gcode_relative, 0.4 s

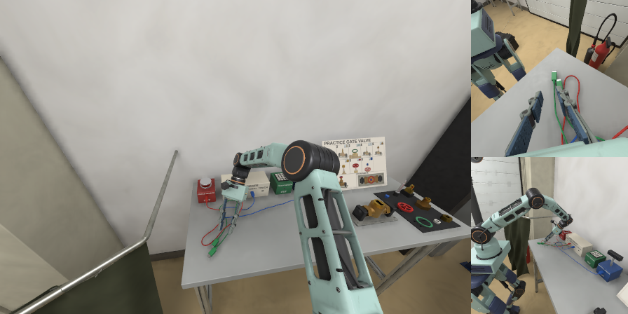R 394 289 74, -63 11 -77, 19 98 0, 34. Base. Camera 7 156 656, 83 20 -52, 23 -97 0

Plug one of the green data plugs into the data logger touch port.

G91 G1 X-3.4 Y3.8 Z-2.4 A-0.1 B0.4 C-5.2 S34.2
